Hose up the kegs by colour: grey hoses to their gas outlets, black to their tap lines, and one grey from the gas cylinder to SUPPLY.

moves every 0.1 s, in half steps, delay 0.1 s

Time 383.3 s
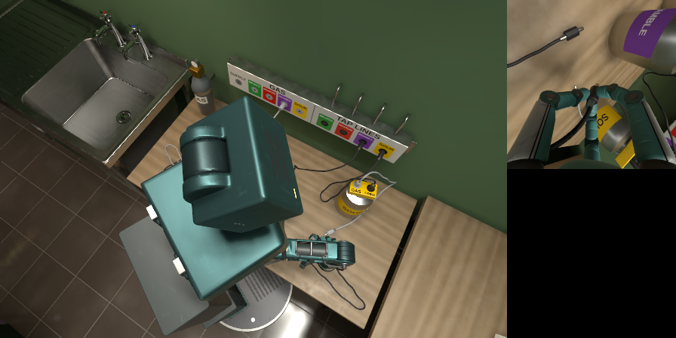C565 R553788308496580559518442580012t500488649i515509651m488507650e493734295

R500490498501500496500t499535471m542473450
Rt499535471m542473450
Rt499535471m542473450
Rt499535471i457476456m542473450
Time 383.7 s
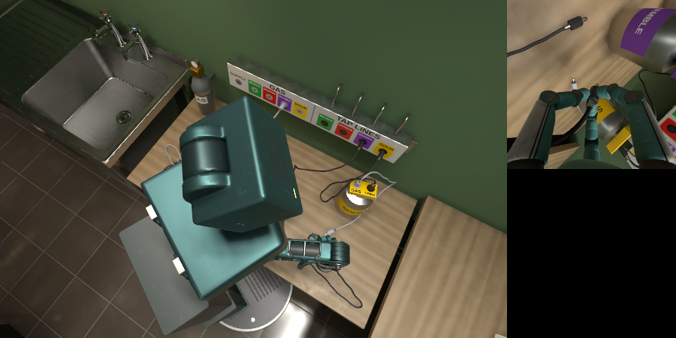C565 R553784308501580560514441579012t500488649i515509651m488507650e490734296

Rt499535471m542473450
Rt499535471m542473450
Rt499535471m542473450
Rt499535471i458476456m542473450
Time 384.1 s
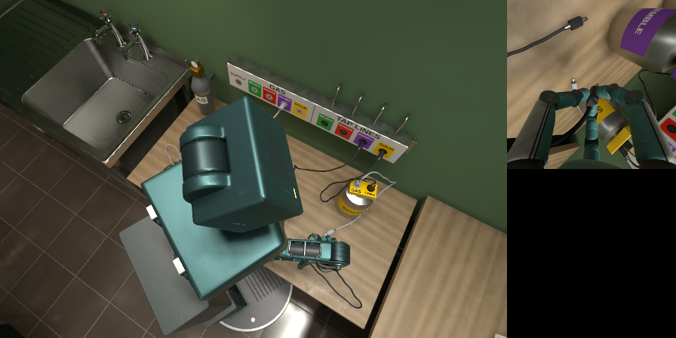C565 R553785308501580560514441579012t500488649i515509651m488507650e490734296

R504500501t499535471m542473449 B499500501
Rt499535471m542473449 B498500502
R507500503t499535471m542473449 B496500504
R507498503500502500500t499535471m542473449 B496500505
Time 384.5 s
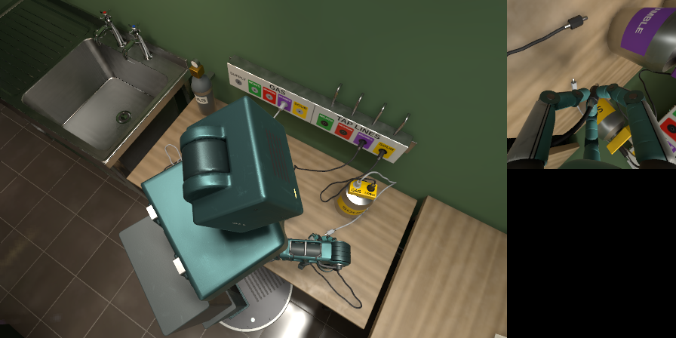C565 R553785308501580560514441579012t500488649i515509651m488507650e490734295

R509498502t499535471i458476457m542473449 B495500506
R511500502t499535471m542473449 B494500507
R515502501500502500500t499535471m542473449 B493500508
R515500501t499535471m542473449 B492500509
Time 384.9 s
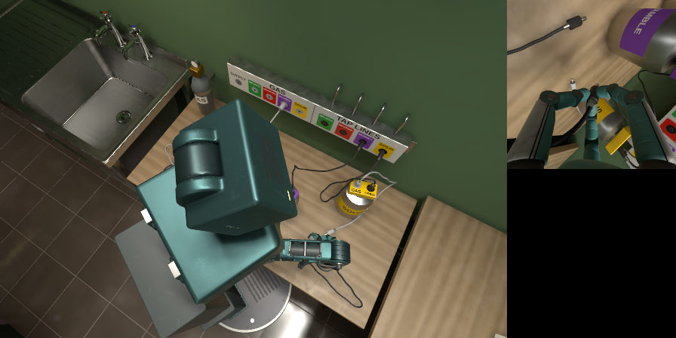C565 R553784308500580560514441579012t500488649i515509651m488507650e490734294

R516498501500504498500t499535471m542473449 B491500509
R519498502t499535471m542473449 B490500510
R519500502500504500500t499535471m542473448 B490500511
R521500502500504500500t499535471m542473448 B489500512
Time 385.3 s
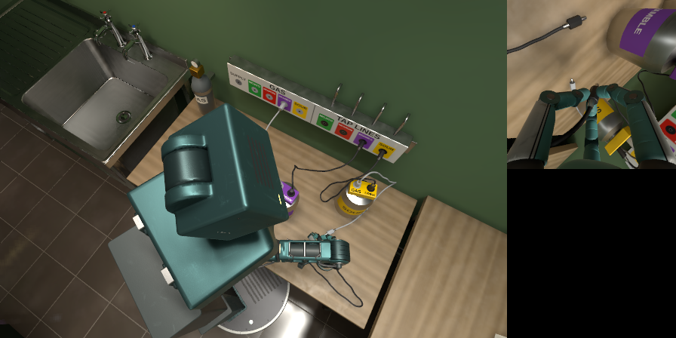C565 R553784309500580560513441580012t500488649i515509651m488507650e489734292

R523500501500506500500t499535471m542473448 B488500512
R525500501t499535471i458477458m542473449 B487500513
R525500501500504500500t499535471m542473449 B486500514
R527498501500506500500t499535471m542473448 B486500515
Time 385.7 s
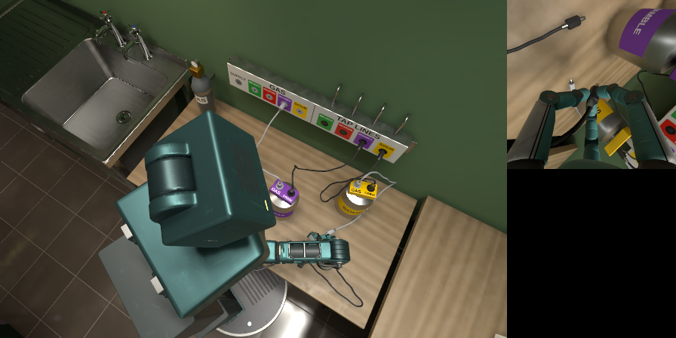C565 R553785309500580560513441579012t500488649i515509651m488507650e489734290

R529500500500506500500t499535471m542472448 B485500516
R531500502500506500500t499535471i458477458m542472448 B485500517
R531500502498506500500t499535471i458477458m542472448 B484500517
R531498500498506500500t499535471i458477458m542472448 B484500517
